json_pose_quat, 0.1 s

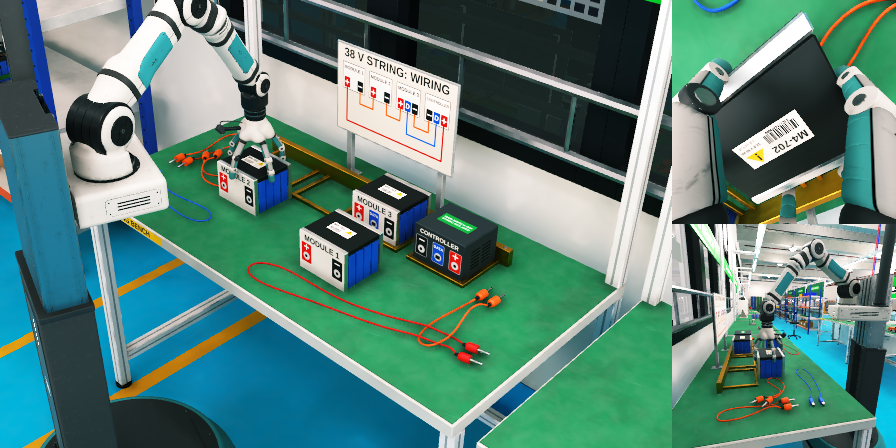R 540 321 102, 0 1 -100, 94 33 0, 139, tips 0 -91 145, 81 -25 147, 36 61 150, -34 61 150, -90 -27 143. Base. Camera -284 -1837 1394, 37 75 -54, 90 -44 1
{"arm": {"position": [0.540, 0.321, 0.102], "rotation": [0.005, -0.577, -0.817, -0.005], "gripper": 0.139, "thumb": [0.000, -0.091, 0.145], "index": [0.081, -0.025, 0.147], "middle": [0.036, 0.061, 0.150], "ring": [-0.034, 0.061, 0.150], "little": [-0.090, -0.027, 0.143]}, "base": [0.000, 0.000, 0.000]}

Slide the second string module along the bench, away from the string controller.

{"arm": {"position": [0.541, 0.322, 0.111], "rotation": [0.000, -0.577, -0.817, -0.001], "gripper": 0.124, "thumb": [0.000, -0.082, 0.148], "index": [0.072, -0.022, 0.149], "middle": [0.032, 0.052, 0.151], "ring": [-0.030, 0.052, 0.151], "little": [-0.078, -0.024, 0.147]}}
